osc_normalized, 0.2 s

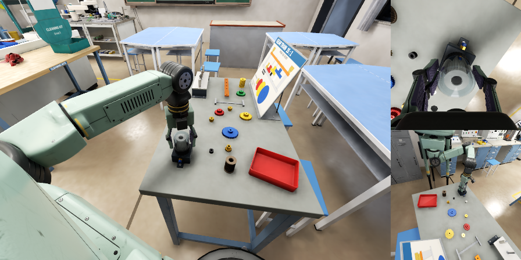R 530 301 82, 1 0 -100, -74 67 0, 66. Base. Camera 226 45 493, 63 40 -67, 54 -84 0

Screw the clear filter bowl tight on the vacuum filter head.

[0.000, 0.000, 0.000, 0.000, 0.000, 0.467, 0.56, 0.000, 0.000, 0.000]
